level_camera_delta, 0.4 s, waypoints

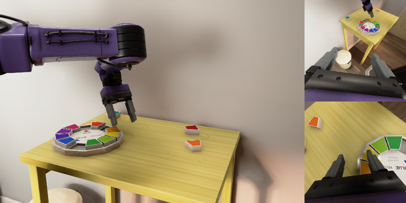R -96 308 881, 32 81 -49, -84 1 -54, 62. L -690 132 872, 80 56 23, 21 10 -97, 94. Camera 382, 0 27 96, 100 0 0

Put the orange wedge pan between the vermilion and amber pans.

R628499459499430500500 L501500500500500500500
